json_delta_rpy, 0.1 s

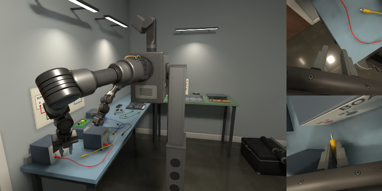R 532 -73 44, 26 49 -83, 6 -87 -50, 11. L 412 382 161, 23 -24 -94, -70 -71 1, 30. Base. Camera -152 1040 630, 23 -95 -22, -97 -24 -1

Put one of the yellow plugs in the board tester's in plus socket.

{"right": {"position": {"x": 5.7, "y": -0.1, "z": -0.5}, "grip": 0.00}}
